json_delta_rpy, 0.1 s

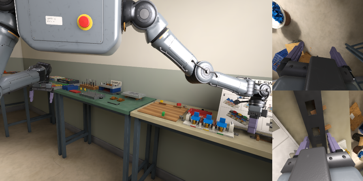R 70 -832 17, -21 15 -97, -66 71 25, 63. L 314 358 58, 10 20 -97, 38 -91 -15, 94. Base. Camera -573 -210 334, 98 -4 -21, -3 -100 5

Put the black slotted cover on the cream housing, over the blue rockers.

{"right": {"position": {"x": -0.9, "y": 0.0, "z": 0.0}, "grip": 0.24}}
